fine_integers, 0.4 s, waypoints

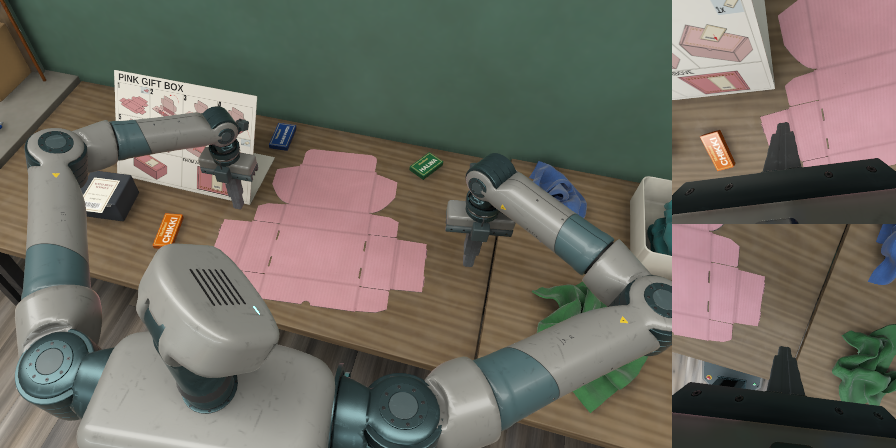R 541 -362 955, -1 0 -100, 3 -100 0, 0. L 690 211 878, -1 0 -100, -10 -99 0, 0. Base. Camera -183 -219 1972, 60 12 -79, 16 -99 -3
54056,-36160,95487,-31402,-497,178,0,68996,21141,87816,-31369,1599,81,0,0,0,0

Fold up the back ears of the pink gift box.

62614,-29667,90153,-31379,-728,38,15,72545,21174,84162,-31359,1599,4,21,12,18,0
